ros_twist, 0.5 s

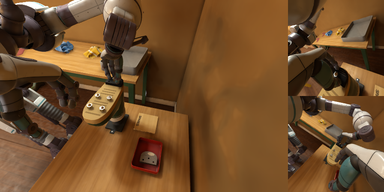R 485 -374 393, -1 0 -100, 16 99 0, 72, tips 21 12 153, 30 105 155, 6 104 154. L 544 -50 302, 1 1 -100, 68 -73 0, 30, tips 21 -33 153, 34 -83 154, 9 -83 155. Camera 699 -570 632, -2 77 -64, 100 6 5

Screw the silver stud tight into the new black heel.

right_twist: {linear: {x: 0.000, y: 0.000, z: 0.000}, angular: {x: 0.00, y: 0.00, z: 0.00}}
right_gripper: {position: 0.072}
right_thumb: {thumb_x: 0.000, thumb_y: 0.000, thumb_z: 0.000}
right_index: {index_x: 0.000, index_y: 0.000, index_z: 0.000}
right_middle: {middle_x: 0.000, middle_y: 0.000, middle_z: 0.000}
left_twist: {linear: {x: 0.000, y: 0.000, z: -0.001}, angular: {x: -0.01, y: 0.00, z: 2.04}}
left_gripper: {position: 0.030}
left_thumb: {thumb_x: 0.001, thumb_y: -0.002, thumb_z: 0.000}
left_index: {index_x: 0.001, index_y: 0.010, index_z: 0.002}
left_middle: {middle_x: 0.000, middle_y: 0.004, middle_z: 0.000}
